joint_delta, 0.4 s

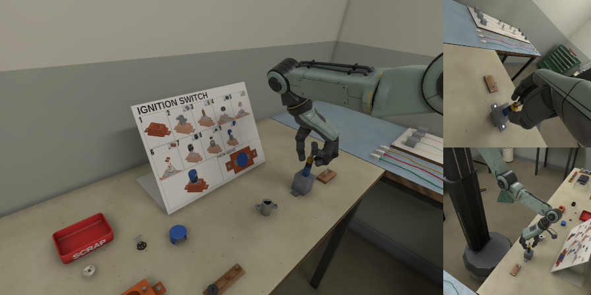R joints 6 35 47 -25 -109 135, 587 -152 125, 1 0 -100, -80 -60 0, 26, tips 19 33 148, 31 79 150, 8 79 150, -14 48 80. Torso joints 834. Base. Camera 320 458 508, 63 -58 -52, -65 -76 7

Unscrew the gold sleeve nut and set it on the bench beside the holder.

R537610291618523726501t501501500i500500500m500500500r500500500
